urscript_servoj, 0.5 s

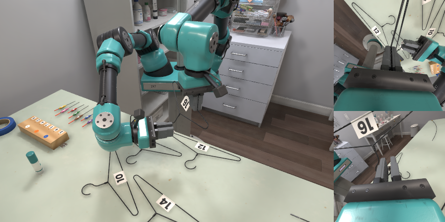R joints -1 67 49 65 92 -108, 744 -33 954, -24 97 -3, 97 23 -12, 10. L joints -23 52 62 -19 75 49, 745 46 1057, 1 0 -100, 34 -94 0, 2. Camera 1274 3 1409, -81 -6 -58, -6 100 -2
servoj([-0.0099, 1.1776, 0.8566, 1.1320, 1.6137, -1.8844]) # right
rq_move(227) # right
servoj([-0.4009, 0.9053, 1.0816, -0.3354, 1.3049, 0.8610]) # left
rq_move(251) # left

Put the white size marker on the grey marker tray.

servoj([-0.0286, 1.1910, 0.8012, 1.1192, 1.6795, -1.9517]) # right
rq_move(235) # right
servoj([-0.4007, 0.9058, 1.0803, -0.3349, 1.3055, 0.8607]) # left
rq_move(255) # left
